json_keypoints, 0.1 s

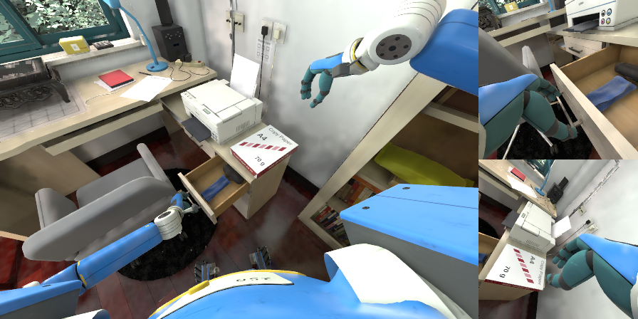R 501 -302 1036, 10 1 -100, 99 10 10, 25, tips 15 27 124, 21 66 125, 4 67 125. L 472 147 573, 22 -37 -90, -88 -47 -2, 74, tips 15 -2 124, 22 -91 125, 4 -92 125. Base. Head -12 52. Camera 126 -16 1289, 61 -12 -78, -20 -98 0
{"right": {"points": [489.7, -303.1, 1155.3, 479.1, -304.2, 1033.7, 523.5, -299.8, 1038.0], "thumb": [15.2, 26.8, 124.3], "index": [21.0, 66.5, 125.1], "middle": [4.0, 66.8, 125.4]}, "left": {"points": [445.3, 191.5, 681.1, 430.0, 125.2, 571.6, 513.0, 169.5, 573.6], "thumb": [15.0, -2.4, 124.5], "index": [21.6, -91.5, 125.2], "middle": [4.4, -91.5, 125.4]}, "base": [0.0, 0.0, 0.000], "head": [-0.202, 0.899]}

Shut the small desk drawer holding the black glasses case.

{"right": {"points": [489.6, -303.1, 1155.5, 479.0, -304.1, 1033.9, 523.4, -299.7, 1038.2], "thumb": [15.2, 26.9, 124.3], "index": [21.0, 66.3, 125.1]}, "left": {"points": [453.5, 178.4, 681.8, 438.1, 112.0, 572.4, 521.3, 156.5, 574.4], "thumb": [15.1, -2.0, 123.9], "index": [21.5, -90.8, 125.3]}, "base": [0.1, 0.0, 0.000], "head": [-0.200, 0.899]}
